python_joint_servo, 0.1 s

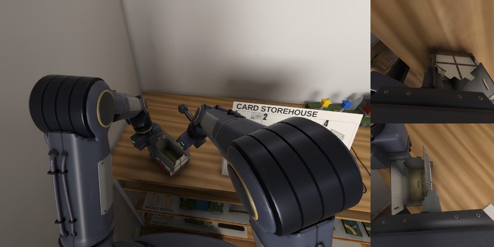R joints -68 44 -51 103 44 38 123, 460 56 116, 27 34 -90, 79 -61 0, 0. L joints -29 37 -40 99 17 63 39, 435 175 60, -19 -23 -96, 79 -61 -1, 2. Torso joints 518. Base. Camera 53 10 653, 69 7 -72, 11 -99 0
right.servo_j([-1.191, 0.767, -0.887, 1.802, 0.763, 0.668, 2.139])
right.gripper.move(0.000)
left.servo_j([-0.513, 0.651, -0.694, 1.721, 0.297, 1.096, 0.673])
left.gripper.move(0.002)
torso.move(0.518)
base.move(0.000, 0.000, 0.000)

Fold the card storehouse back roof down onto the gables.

right.servo_j([-1.223, 0.769, -0.878, 1.832, 0.776, 0.638, 2.154])
left.servo_j([-0.512, 0.653, -0.694, 1.721, 0.297, 1.095, 0.673])
left.gripper.move(0.000)
